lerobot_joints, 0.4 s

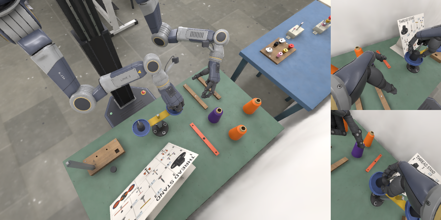R joints -11 39 -59 82 -1 -85 62, 456 115 203, 1 -1 -100, 99 12 1, 23, tips 12 28 124, 24 67 125, 6 66 125, -10 43 56, -22 42 50. L joints 53 21 -21 81 58 -93 -28, 454 275 202, -16 -59 -79, -96 26 0, 96, tips 15 11 124, 24 -103 125, 6 -104 125, -10 -40 66, -22 -39 60. Torso joints 691. Base. Camera 699 -112 900, -33 23 -92, 61 79 -1
{"right_j1.pos": -11.2, "right_j2.pos": 38.6, "right_j3.pos": -59.3, "right_j4.pos": 82.2, "right_j5.pos": -0.8, "right_j6.pos": -85.1, "right_j7.pos": 62.4, "right_grip.pos": 24, "right_thumb_x.pos": 11.6, "right_thumb_y.pos": 28.4, "right_thumb_z.pos": 123.7, "right_index_x.pos": 24.5, "right_index_y.pos": 66.8, "right_index_z.pos": 125.1, "right_middle_x.pos": 5.8, "right_middle_y.pos": 65.9, "right_middle_z.pos": 125.1, "right_ring_x.pos": -9.9, "right_ring_y.pos": 43.0, "right_ring_z.pos": 55.8, "right_little_x.pos": -22.1, "right_little_y.pos": 41.8, "right_little_z.pos": 50.4, "left_j1.pos": 52.7, "left_j2.pos": 21.0, "left_j3.pos": -21.0, "left_j4.pos": 80.8, "left_j5.pos": 58.4, "left_j6.pos": -93.3, "left_j7.pos": -27.6, "left_grip.pos": 100, "left_thumb_x.pos": 15.4, "left_thumb_y.pos": 10.5, "left_thumb_z.pos": 123.5, "left_index_x.pos": 24.1, "left_index_y.pos": -102.7, "left_index_z.pos": 125.4, "left_middle_x.pos": 6.1, "left_middle_y.pos": -104.4, "left_middle_z.pos": 125.3, "left_ring_x.pos": -10.0, "left_ring_y.pos": -40.0, "left_ring_z.pos": 65.8, "left_little_x.pos": -21.6, "left_little_y.pos": -39.3, "left_little_z.pos": 59.7, "t1.pos": 691.3, "forward.pos": 0.0, "left.pos": 0.0, "turn_left.pos": 0.0}

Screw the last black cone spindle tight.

{"right_j1.pos": -6.1, "right_j2.pos": 37.7, "right_j3.pos": -62.4, "right_j4.pos": 85.3, "right_j5.pos": 3.1, "right_j6.pos": -80.0, "right_j7.pos": 53.4, "right_grip.pos": 9, "right_thumb_x.pos": 25.7, "right_thumb_y.pos": 65.6, "right_thumb_z.pos": 106.5, "right_index_x.pos": 20.5, "right_index_y.pos": 46.8, "right_index_z.pos": 117.6, "right_middle_x.pos": 5.3, "right_middle_y.pos": 47.5, "right_middle_z.pos": 117.1, "right_ring_x.pos": -10.0, "right_ring_y.pos": 42.8, "right_ring_z.pos": 56.0, "right_little_x.pos": -21.8, "right_little_y.pos": 41.8, "right_little_z.pos": 50.4, "left_j1.pos": 52.8, "left_j2.pos": 21.0, "left_j3.pos": -21.0, "left_j4.pos": 80.7, "left_j5.pos": 58.4, "left_j6.pos": -93.3, "left_j7.pos": -27.7, "left_grip.pos": 100, "left_thumb_x.pos": 15.4, "left_thumb_y.pos": 10.0, "left_thumb_z.pos": 124.0, "left_index_x.pos": 24.2, "left_index_y.pos": -104.7, "left_index_z.pos": 125.2, "left_middle_x.pos": 6.0, "left_middle_y.pos": -104.6, "left_middle_z.pos": 125.2, "left_ring_x.pos": -10.0, "left_ring_y.pos": -40.0, "left_ring_z.pos": 65.8, "left_little_x.pos": -21.4, "left_little_y.pos": -39.3, "left_little_z.pos": 59.8, "t1.pos": 691.6, "forward.pos": -0.2, "left.pos": -0.2, "turn_left.pos": 0.0}
